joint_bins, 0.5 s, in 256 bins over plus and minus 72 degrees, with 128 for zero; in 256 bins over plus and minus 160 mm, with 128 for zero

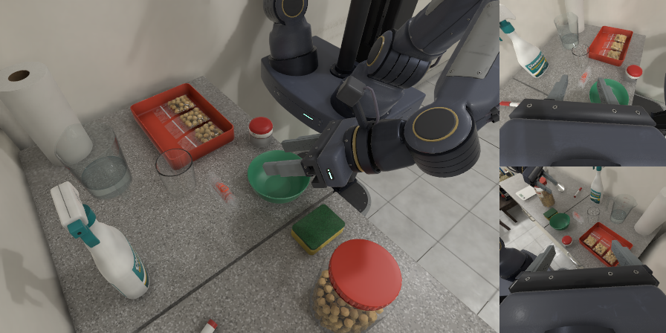R joints 16 -38 9 125 35 63 110, 293 -155 334, 56 59 -58, 74 -67 2, 110. L joints 40 16 13 96 41 67 60, 482 278 212, 39 -76 -52, -91 -39 -13, 56. Torso joints 514. Camera 711 517 579, -37 -53 -77, -80 59 -2

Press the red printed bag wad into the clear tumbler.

128 128 128 128 128 128 128 255 110 163 126 101 101 135 134 131 128
